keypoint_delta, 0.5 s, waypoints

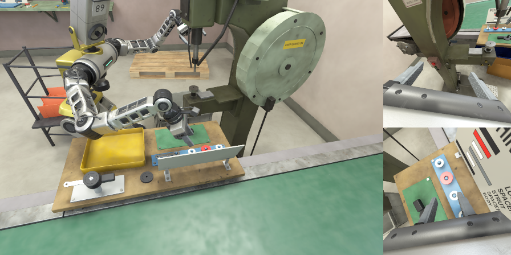R 18 542 564, 46 88 7, 2 7 -100, 48. L 46 364 1240, 65 48 -60, -76 42 -49, 110. Base. Camera 1426, 3 65 76, 100 -4 0

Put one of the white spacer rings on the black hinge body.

R510550495496509481491499480 L500500500 B500500500
